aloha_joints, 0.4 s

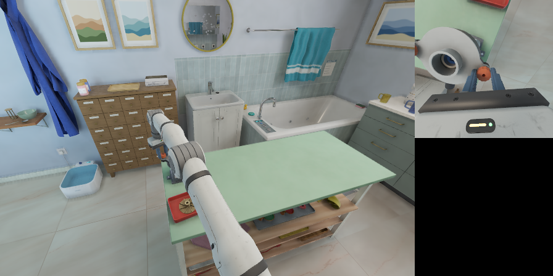R joints -16 66 34 0 80 167, 783 207 997, 0 -1 -100, -49 87 -1, 29. Torso joints 547. Camera 11 131 1598, 81 -17 -55, -21 -98 0
[-0.281, 1.151, 0.587, -0.005, 1.403, 2.907, 0.26, 0.547]

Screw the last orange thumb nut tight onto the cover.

[-0.280, 1.159, 0.571, -0.001, 1.420, 2.917, 0.38, 0.547]
